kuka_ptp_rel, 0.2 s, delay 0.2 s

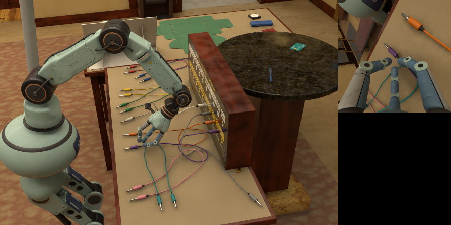R joints 12 45 92 -10 76 -11, 348 -132 37, -66 -5 -75, 75 6 -66, 16, tips 0 -16 147, 14 8 147, -14 8 146. Torso joints 278. Base. Camera 280 -1403 1085, 11 80 -58, 98 -17 -4

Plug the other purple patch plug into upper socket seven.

PTP_REL {A1 -0.02, A2 0.94, A3 0.63, A4 -0.07, A5 -1.58, A6 0.29}
